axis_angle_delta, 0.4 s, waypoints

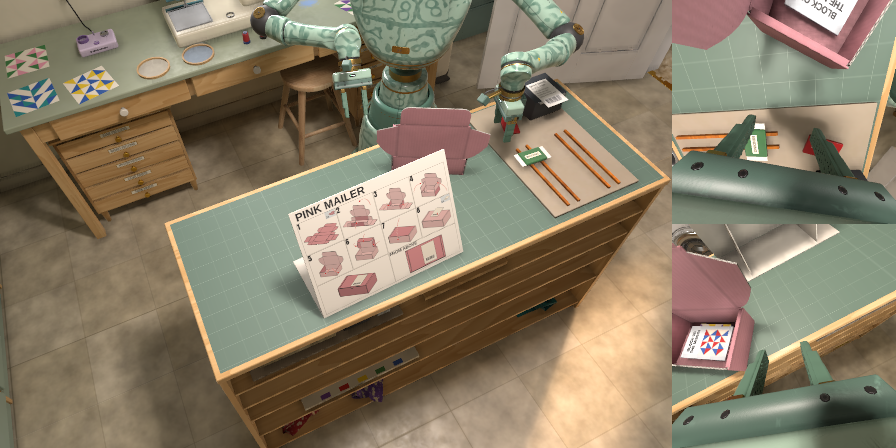R 481 -72 131, 61 27 -74, 40 -91 -1, 45. L 427 358 105, 4 4 -100, -93 -37 -6, 76. Base. Camera 1644 225 1220, -56 -18 -81, -26 96 -4

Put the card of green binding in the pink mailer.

right position: 0.0 0.0 0.0; rotation: -0.85 0.34 -0.39 0.1
left position: 1.5 10.6 -0.8; rotation: -0.19 0.18 0.96 15.1; gripper: 7.6
base: 0.0 0.0 0.0
